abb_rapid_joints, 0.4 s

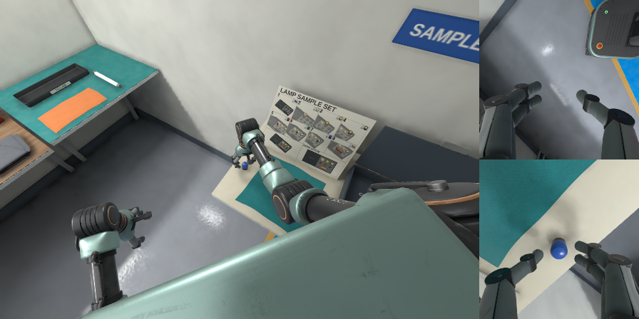R joints 25 -3 63 -3 -87 -82, 548 -209 52, 0 0 -100, 11 99 0, 48, tips 0 -33 145, 12 32 147, -12 32 147. L joints -12 3 120 3 -99 2, 382 248 125, 15 0 -99, -99 0 -15, 53, tips 0 36 146, 12 -35 146, -12 -35 146. Torso joints 860. Base. Head -20 57. Camera 119 -24 808, 51 -19 -84, -34 -94 0
T_ROB_R: MoveAbsJ [24.9,-3.2,62.5,-2.7,-87.2,-81.9], vmax, fine, tool0;
T_ROB_R: g_MoveTo 47.7;
T_ROB_R: Set_thumb [0.0,-33.1,145.3];
T_ROB_R: Set_index [11.5,31.8,146.5];
T_ROB_R: Set_middle [-11.5,31.6,146.8];
T_ROB_L: MoveAbsJ [-11.8,3.1,119.6,2.8,-98.9,1.6], vmax, fine, tool0;
T_ROB_L: g_MoveTo 53.4;
T_ROB_L: Set_thumb [0.0,35.6,145.6];
T_ROB_L: Set_index [11.5,-34.9,146.5];
T_ROB_L: Set_middle [-11.5,-34.9,146.5];
Set_torso [859.6];
Set_base [0.0,0.0,0.0];
Set_head [-20.0,57.2];

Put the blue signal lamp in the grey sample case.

T_ROB_R: MoveAbsJ [25.4,-3.0,59.4,-2.5,-84.8,-81.9], vmax, fine, tool0;
T_ROB_R: g_MoveTo 48.1;
T_ROB_R: Set_thumb [0.0,-32.8,145.4];
T_ROB_R: Set_index [11.5,32.1,146.5];
T_ROB_R: Set_middle [-11.5,31.9,146.8];
T_ROB_L: g_MoveTo 54.0;
T_ROB_L: Set_thumb [0.0,35.9,145.7];
T_ROB_L: Set_index [11.5,-35.3,146.5];
T_ROB_L: Set_middle [-11.5,-35.3,146.5];
